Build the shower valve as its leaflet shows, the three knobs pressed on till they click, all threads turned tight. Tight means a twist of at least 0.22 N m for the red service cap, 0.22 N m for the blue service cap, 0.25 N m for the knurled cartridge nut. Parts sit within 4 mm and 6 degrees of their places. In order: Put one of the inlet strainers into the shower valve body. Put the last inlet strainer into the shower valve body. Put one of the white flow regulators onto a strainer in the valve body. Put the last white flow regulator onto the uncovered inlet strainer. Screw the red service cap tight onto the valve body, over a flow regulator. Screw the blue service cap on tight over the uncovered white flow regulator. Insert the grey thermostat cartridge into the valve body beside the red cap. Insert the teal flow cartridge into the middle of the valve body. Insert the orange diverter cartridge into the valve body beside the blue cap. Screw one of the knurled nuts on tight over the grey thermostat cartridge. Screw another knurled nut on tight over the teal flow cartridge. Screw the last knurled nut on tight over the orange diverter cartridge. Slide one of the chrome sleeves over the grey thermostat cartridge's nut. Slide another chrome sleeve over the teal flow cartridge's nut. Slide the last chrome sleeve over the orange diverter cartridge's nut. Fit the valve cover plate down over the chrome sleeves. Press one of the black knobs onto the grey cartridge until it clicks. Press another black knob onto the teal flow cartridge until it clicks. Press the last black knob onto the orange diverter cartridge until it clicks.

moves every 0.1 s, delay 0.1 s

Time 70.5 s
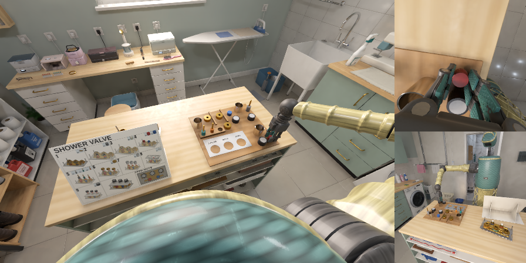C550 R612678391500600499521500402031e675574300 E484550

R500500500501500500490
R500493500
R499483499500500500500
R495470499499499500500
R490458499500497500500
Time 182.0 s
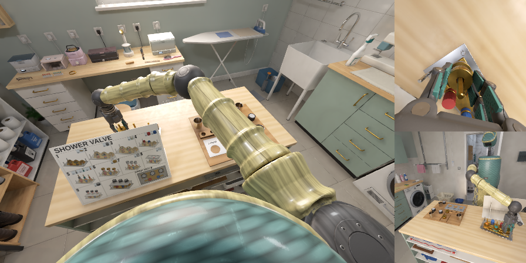C550 R383670395500600500571500570046e494573367 E484550

R500502499501552500500
R500502499501553500500
R500502500501553500500e497494498
R501502500501553500500
R501502500501554500500
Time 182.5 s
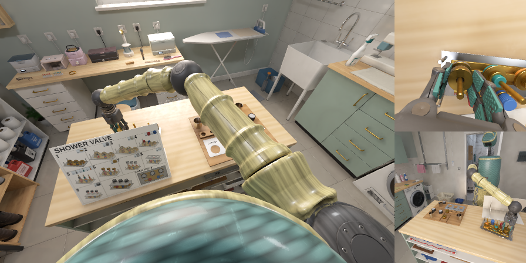C550 R383670395500600500598500482046e492568366 E484550

R501502500501554500500e494491497
R500502500501553500500
R500502500501553500500e496493497
R501502500501553499500
R501501500501553499500
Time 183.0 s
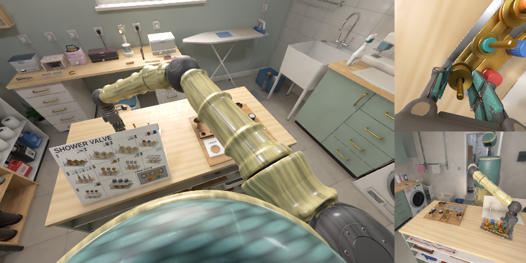C550 R383670394499600499540499408046e489564365 E484550

R501501500502553499500e492490495
R501501500502553499500
R501501500502553499500
R501501500502555499500e491488493
R501501500502555499500
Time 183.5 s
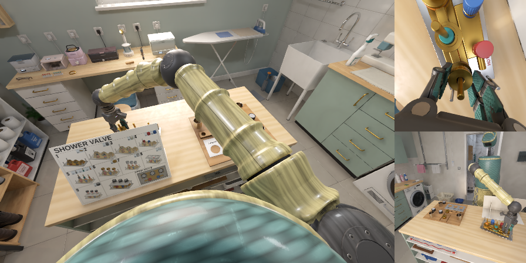C550 R383670394499600499445499416046e486558362 E484550

R501501500502555499500
R501500500501555499500e488488491
R501500500501555499500
R501500500501555499500e487489490
R500500500501555499500
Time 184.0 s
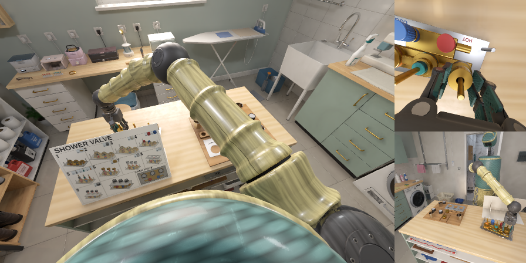C550 R383671394499600499400499504046e481552358 E484550

R500500500501556499500e486490488
R500499500501555499500
R500499500501555499500
R500499501501555499500e485491486
R500499501501547499500
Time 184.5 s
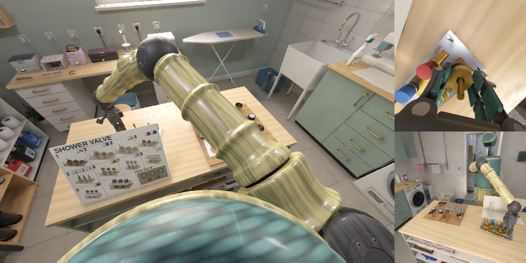C550 R383671394499600500452500587046e475546352 E484550

R500499501500526500500
hold
hold
R500499501500500499510
hold
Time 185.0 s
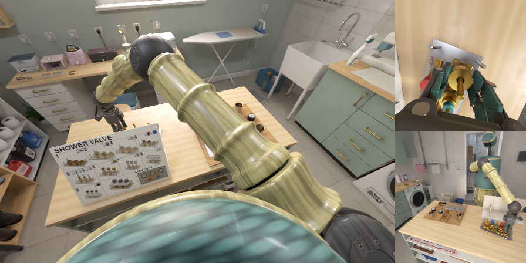C550 R383671394499600500483500599046e472544349 E484550

R500499500500499500500
hold
R500500500500498500500
R500501499500482500500e511508511
R500501499500461500500e519512518
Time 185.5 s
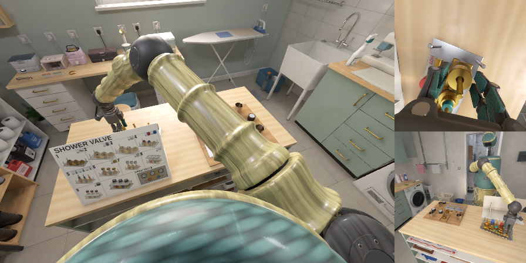C550 R383671394500600500479500598056e471545349 E484550

R501500501500450500500
R501500500499447500500
R499500499499447500500e512512511
R500501499500447499500
R500501500500447500500e511512510
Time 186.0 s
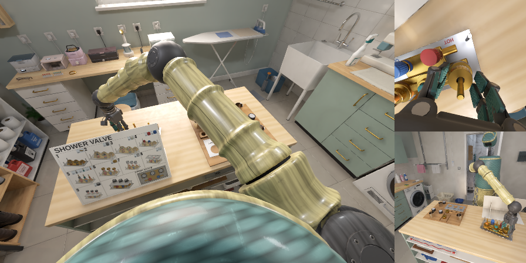C550 R383671394500600500409500541056e479550356 E484550

R500500500499447500500
R501500500499446499500e510514509
R500500499500447500500
R500500499499447500500
R499500499499447500500e507512506
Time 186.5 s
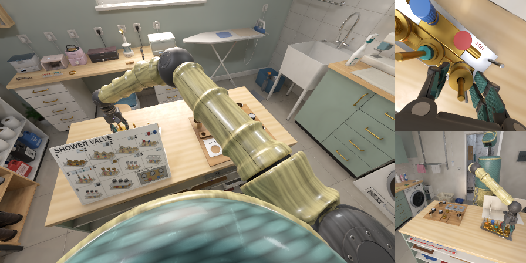C550 R383671394500600500416500446056e485556361 E484550

R500500500500447500500
R500501500500447500500e507512506
R500500499499447500500
R500500499499447499500e505512504
R500500500500447500500
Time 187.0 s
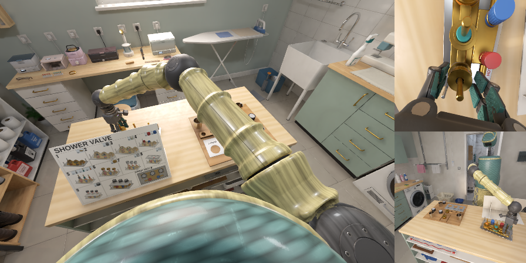C550 R383671394500600500500500400056e488562364 E484550

R500500500500447500500
R500500500500447500500e505510504
R500500499499447500500
R500501500499447500500
R500500500500447500500e504509503
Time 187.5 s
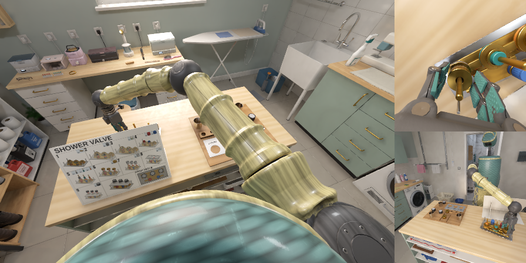C550 R383671394500600500583500445056e491567366 E484550

R500500499500447500500
R500500500499447500500
R500499500499447500500e502507502
R500500499500448500500
R500500500500464500500
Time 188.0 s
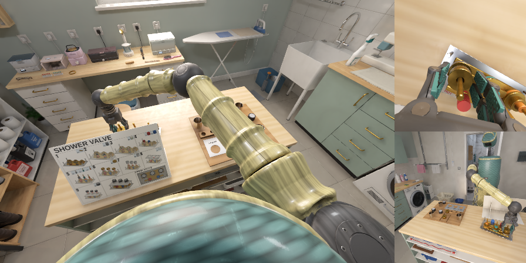C550 R383671394500600500592500539056e493571367 E484550

Re501505501
R500500499500498500500
R500501499500500500482
hold
hold
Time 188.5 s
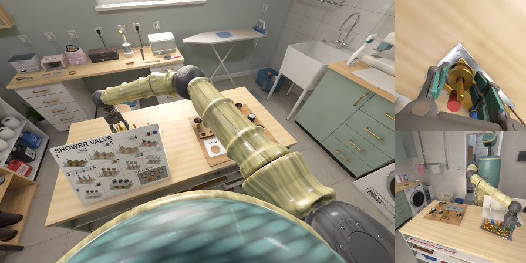C550 R383671394500600500581500559050e494573367 E484550

hold
R500499500500502500500
R500499500501517500500
R500499500501537500500
R500499500501549500500e495493498
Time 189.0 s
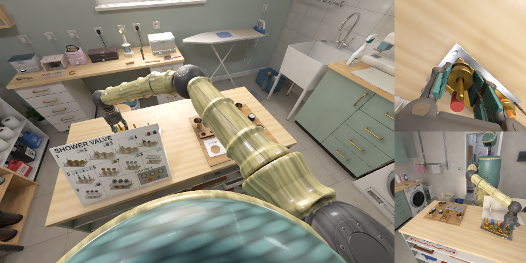C550 R383671394500600500590500544047e494572367 E484550

R500499500501552500500
R500499500501551500500e497494499
R500499500501551499500
R501499500501552499500e497492497
R501499500501553500500
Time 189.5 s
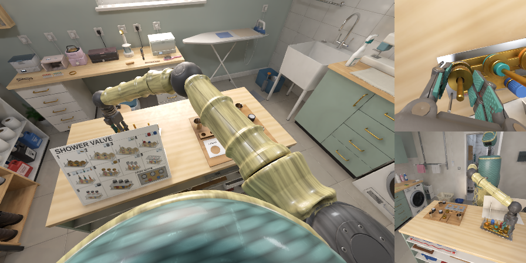C550 R383672394500600500588500452047e492569366 E484550

R501499500501553500500e495490497
R501499500501554500500
R501498500501554500500e496490497
R501498500501554499500
R501498500501554499500e494489495
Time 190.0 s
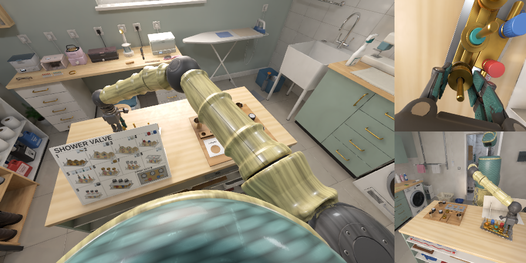C550 R383671394500600499508499400047e489564364 E484550

R501498500501554500500
R501498500501554500500e493488495
R501498500501554499500e494489494
R501498499501554499500
R501498499501554499500e490488493
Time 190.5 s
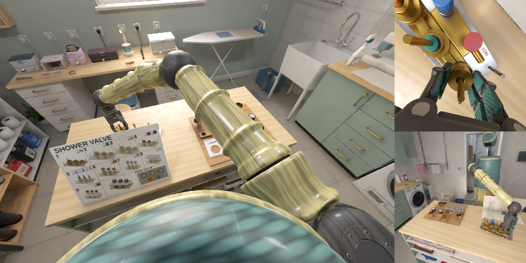C550 R383671394499600499420499440047e486559362 E484550

R501497499501554499500
R501497499501553499500e490486491
R501497500501553499500
R501497500501554499500e490487490
R500497500501554499500
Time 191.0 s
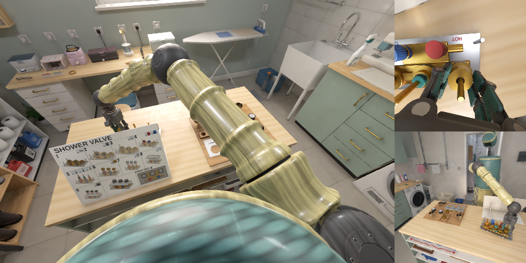C550 R383671394499600499406499535047e481553358 E484550

R500497500501554499500e487488488
R500496500501554499500
R500496500501554499500e487488487
R500496500501542499500
R500496501501520500500
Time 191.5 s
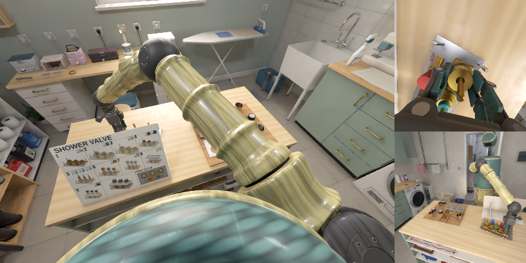C550 R383672394500600499478500598047e475547352 E484550

hold
hold
R500496501501500500510
hold
hold
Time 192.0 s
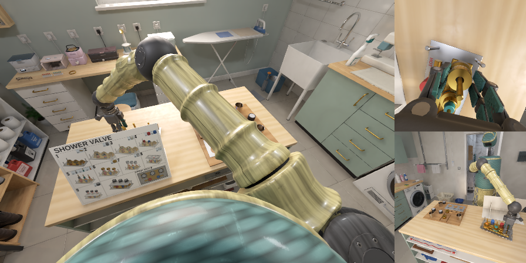C550 R383671395500600500489500599057e474546351 E484550

R500501499500499500500
R500501499500496500500
R500500499500477500500
R500500499499457500500e511509511
R501500500499448499500
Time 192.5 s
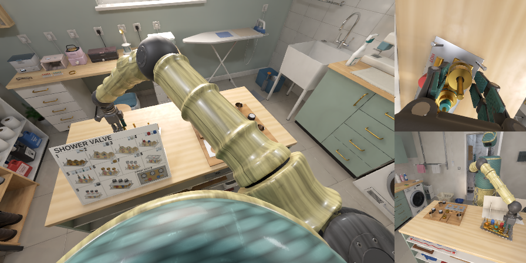C550 R383670394500600500466500594057e475546352 E484550

R501501501500447500500e513512513
R499501499500447500500
R500500499499446500500
R500499499499446500500e511512510
R501500500499447500500
